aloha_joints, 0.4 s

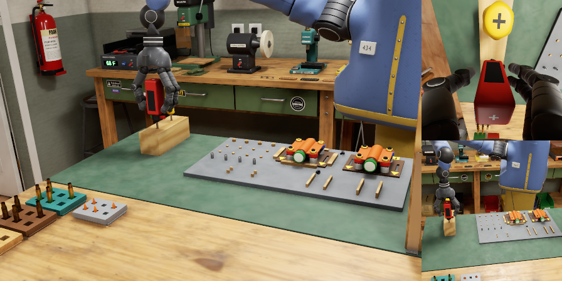R joints 130 50 -129 104 -70 19 27, 782 -390 146, 13 6 -99, -39 92 1, 67, tips 0 -46 177, 15 44 178, -15 44 178. Torso joints 634. Camera 1516 794 515, -59 -74 -34, -77 64 -6
[2.275, 0.873, -2.260, 1.814, -1.216, 0.327, 0.475, 0.44, 0.000, -0.046, 0.177, 0.015, 0.044, 0.178, -0.015, 0.044, 0.178, 0.634]

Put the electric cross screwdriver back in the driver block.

[2.358, 0.848, -2.246, 1.777, -1.287, 0.412, 0.448, 0.45, 0.000, -0.046, 0.177, 0.015, 0.045, 0.178, -0.015, 0.044, 0.178, 0.635]
